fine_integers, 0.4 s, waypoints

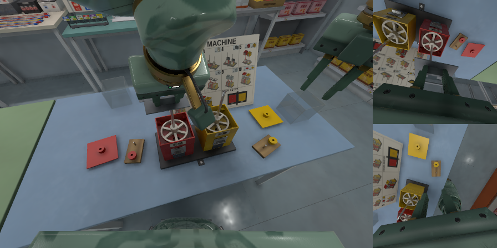R 413 -290 303, 0 0 -100, -71 -71 0, 34. L 399 43 285, 40 19 -90, -30 95 7, 35. Base. Head 0 54. Camera 175 -1 499, 59 0 -81, 0 -100 0
41314,-28962,30325,-29000,12001,-35,3385,39906,4304,28537,-3873,26722,1897,3478,0,0,0,10,9414

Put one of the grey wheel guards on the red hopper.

41367,-28893,30325,-29001,11998,-29,3385,39706,3336,19999,-3358,26811,1680,2511,7,-6,-1,14,9415
